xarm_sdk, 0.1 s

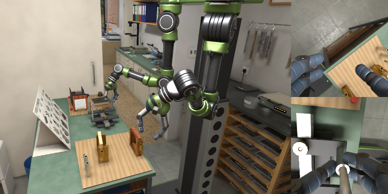R 394 -427 1004, -3 -2 -100, -98 -18 3, 7, tips 0 -11 145, 12 12 146, -12 13 145. L 431 329 1185, 26 0 -97, 74 -64 20, 46, tips 0 32 145, 12 -31 147, -12 -31 147. Base. Camera 723 940 1605, -37 -85 -38, -92 39 4
right.set_servo_cartesian([394.2, -427.2, 1003.5, 178.4, -0.8, -79.7])
right.set_gripper_position(45)
right.move_thumb(0.0, -11.1, 144.8)
right.move_index(11.5, 12.5, 145.9)
right.move_middle(-11.5, 12.8, 145.3)
left.set_servo_cartesian([430.7, 328.7, 1184.7, 168.4, -9.7, 51.0])
left.set_gripper_position(308)
left.move_thumb(0.0, 31.8, 145.0)
left.move_index(11.5, -31.0, 146.7)
left.move_middle(-11.5, -30.9, 146.6)
base.move(0.0, 0.0, 0.0)

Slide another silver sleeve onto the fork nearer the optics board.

right.set_servo_cartesian([394.3, -426.6, 1002.8, 178.3, -0.8, -79.7])
right.set_gripper_position(0)
right.move_thumb(0.0, -8.6, 144.3)
right.move_index(11.5, 9.9, 145.4)
right.move_middle(-11.5, 11.3, 145.3)
left.set_servo_cartesian([430.9, 328.7, 1184.6, 168.4, -9.6, 51.0])
left.set_gripper_position(255)
left.move_thumb(0.0, 27.9, 146.0)
left.move_index(11.5, -26.0, 146.7)
left.move_middle(-11.5, -25.9, 146.6)
